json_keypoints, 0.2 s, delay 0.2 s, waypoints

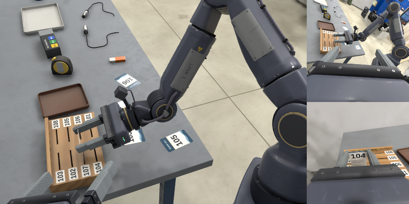R 564 -177 108, 84 48 -27, 49 -87 0, 53. L 446 42 303, -4 -94 -33, -91 -10 41, 110. Camera 270 283 719, 16 -71 -68, -97 -23 1
{"right": {"points": [463.6, -234.0, 140.2, 546.0, -145.0, 108.4, 582.2, -208.7, 108.1]}, "left": {"points": [451.3, 154.9, 342.0, 387.2, 35.1, 329.1, 505.1, 48.2, 276.1]}}

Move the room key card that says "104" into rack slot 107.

{"right": {"points": [463.3, -234.0, 131.2, 547.1, -147.4, 99.1, 580.5, -206.2, 98.9]}, "left": {"points": [451.3, 154.9, 342.3, 387.2, 35.2, 329.3, 505.2, 48.3, 276.4]}}
